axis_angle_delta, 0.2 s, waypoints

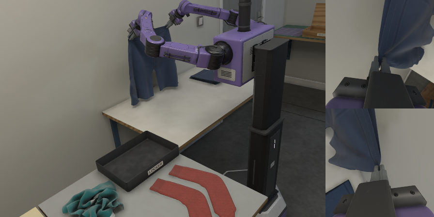R 719 -106 486, 78 9 -62, 62 0 78, 4. L 721 233 487, 78 0 -62, -62 0 -78, 10. Base. Camera -743 1337 900, 66 -59 -46, -70 -71 -10

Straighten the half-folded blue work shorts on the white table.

right position: 3.8 -1.0 0.0; rotation: -0.01 -1.00 0.00 4.0; gripper: 0.0
left position: 3.9 -0.7 -0.1; rotation: 0.06 -1.00 0.00 3.6; gripper: 0.0
base: 0.0 0.0 0.0
